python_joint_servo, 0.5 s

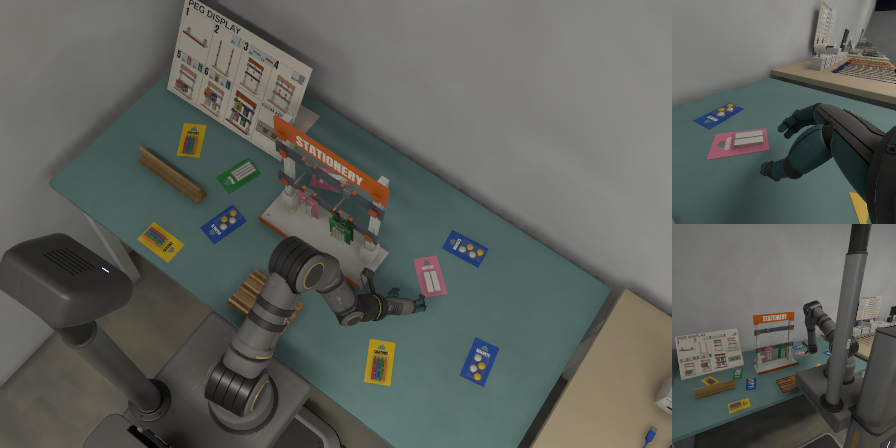R joints -9 52 -19 121 27 -42 65, 518 -140 828, 67 10 -74, 22 -97 7, 48, tips 13 9 105, 20 69 106, 6 69 105. Torso joints 587. Base. Camera -96 -290 2453, 37 23 -90, 59 -81 4
arm.servo_j([-0.154, 0.912, -0.336, 2.109, 0.476, -0.730, 1.134])
arm.gripper.move(0.048)
arm.move_thumb(0.013, 0.009, 0.105)
arm.move_index(0.020, 0.069, 0.106)
arm.move_middle(0.006, 0.069, 0.105)
torso.move(0.587)
base.move(0.000, 0.000, 0.000)

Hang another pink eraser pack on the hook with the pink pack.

arm.servo_j([-0.158, 1.093, -0.573, 1.466, 0.195, 0.164, 0.704])
arm.move_index(0.020, 0.070, 0.106)
